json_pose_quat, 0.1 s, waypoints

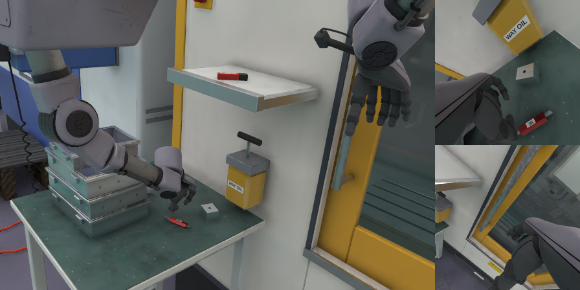R 445 -293 456, 0 0 -100, 100 0 0, 96, tips 15 -12 123, 26 105 124, 5 106 125, -16 106 122, -40 102 103. L 449 207 39, -6 16 -99, -95 -30 1, 17, tips 15 -24 108, 23 -69 110, 5 -43 74, -11 -40 66, -27 -38 59. Base. Camera -241 -538 661, 70 61 -37, 68 -73 8
{"right": {"position": [0.445, -0.293, 0.456], "rotation": [0.001, -0.707, -0.707, 0.001], "gripper": 0.096, "thumb": [0.015, -0.012, 0.123], "index": [0.026, 0.105, 0.124], "middle": [0.005, 0.106, 0.125], "ring": [-0.016, 0.106, 0.122], "little": [-0.040, 0.102, 0.103]}, "left": {"position": [0.449, 0.207, 0.039], "rotation": [0.046, -0.804, 0.589, 0.073], "gripper": 0.017, "thumb": [0.015, -0.024, 0.108], "index": [0.023, -0.069, 0.110], "middle": [0.005, -0.043, 0.074], "ring": [-0.011, -0.040, 0.066], "little": [-0.027, -0.038, 0.059]}, "base": [0.000, 0.000, 0.000]}

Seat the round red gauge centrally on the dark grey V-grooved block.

{"right": {"position": [0.446, -0.292, 0.457], "rotation": [0.000, -0.707, -0.707, 0.000]}, "left": {"position": [0.450, 0.207, 0.039], "rotation": [0.047, -0.801, 0.592, 0.069], "index": [0.023, -0.068, 0.110], "ring": [-0.011, -0.040, 0.065]}, "base": [-0.040, -0.001, -0.047]}
